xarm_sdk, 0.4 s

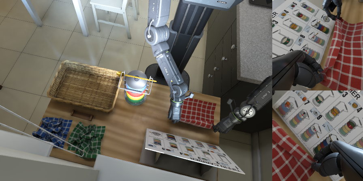R 504 15 81, 0 0 -100, 98 17 0, 0, tips 16 39 103, 20 50 106, 5 43 104, -8 36 47, -18 35 43. L 502 251 81, 0 -1 -100, -77 64 0, 0, tips 13 -36 103, 20 -47 105, 5 -45 105, -8 -36 47, -18 -35 43. Base. Camera 842 -171 1069, -42 -5 -91, -22 97 4
right.set_servo_cartesian([503.7, 14.8, 80.6, -179.8, 0.2, 100.0])
right.set_gripper_position(0)
right.move_thumb(16.2, 39.5, 102.5)
right.move_index(20.1, 49.9, 106.1)
right.move_middle(5.1, 43.3, 103.9)
right.move_ring(-8.4, 35.7, 46.8)
right.move_little(-18.2, 34.7, 42.7)
left.set_servo_cartesian([502.1, 250.6, 80.7, -180.0, -0.4, -130.0])
left.set_gripper_position(0)
left.move_thumb(13.4, -36.1, 102.9)
left.move_index(19.5, -47.1, 105.0)
left.move_middle(4.6, -45.5, 104.6)
left.move_ring(-8.5, -36.1, 47.3)
left.move_little(-18.1, -34.8, 43.2)
base.move(0.0, 0.0, 0.0)

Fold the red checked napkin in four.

right.set_servo_cartesian([484.8, 14.4, 60.7, -179.8, 0.2, 100.0])
right.move_thumb(14.0, 44.6, 100.5)
right.move_index(18.4, 41.3, 103.0)
right.move_middle(5.1, 41.4, 102.8)
right.move_ring(-8.9, 35.1, 47.3)
right.move_little(-17.8, 34.7, 42.6)
left.set_servo_cartesian([483.2, 250.9, 60.6, -179.9, -0.2, -130.0])
left.move_thumb(13.6, -43.2, 100.3)
left.move_index(18.7, -42.4, 103.3)
left.move_middle(4.5, -41.2, 102.6)
left.move_ring(-8.8, -36.0, 46.9)
left.move_little(-17.7, -34.8, 43.3)
